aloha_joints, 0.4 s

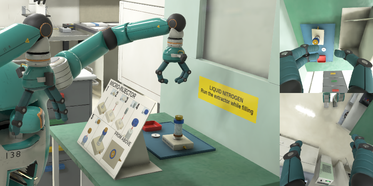R joints 106 56 -51 110 116 -111 -5, 354 -114 325, 0 0 -100, 0 100 0, 126, tips 0 -75 146, 12 74 147, -12 74 147. L joints 106 120 -84 89 -74 106 -128, 285 608 285, -1 -1 -100, -51 -86 1, 35, tips 0 27 128, 12 -25 129, -12 -25 129. Torso joints 476. Base. Camera 1189 -831 696, -57 78 -26, 80 60 3
[1.844, 2.096, -1.464, 1.550, -1.294, 1.843, -2.237, 0.28, 0.000, 0.027, 0.128, 0.012, -0.025, 0.129, -0.012, -0.025, 0.129, 1.858, 0.983, -0.885, 1.926, 2.023, -1.933, -0.082, 1.00, 0.000, -0.075, 0.146, 0.012, 0.074, 0.147, -0.012, 0.074, 0.147, 0.476, 0.000, 0.000, 0.000]

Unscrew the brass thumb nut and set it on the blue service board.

[1.726, 2.096, -1.630, 1.403, -1.279, 1.607, -2.562, 0.32, 0.000, 0.029, 0.129, 0.012, -0.028, 0.131, -0.012, -0.028, 0.131, 1.859, 0.983, -0.885, 1.926, 2.022, -1.934, -0.083, 1.00, 0.000, -0.075, 0.146, 0.012, 0.074, 0.147, -0.012, 0.074, 0.147, 0.476, 0.000, 0.000, 0.000]
